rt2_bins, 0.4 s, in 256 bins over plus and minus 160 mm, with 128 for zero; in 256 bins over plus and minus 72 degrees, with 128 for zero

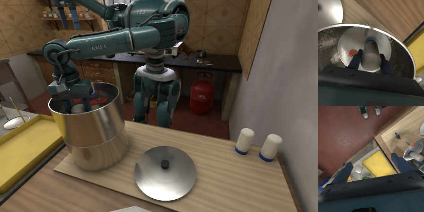R 405 -99 475, 0 0 -100, 0 100 0, 110. L 584 222 232, 0 0 -100, 73 -69 0, 48. Base. Camera 730 724 542, -62 -57 -53, -67 74 -2

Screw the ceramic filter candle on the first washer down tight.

0 128 128 128 128 128 128 0 128 128 128 129 128 45 167 128 128 128
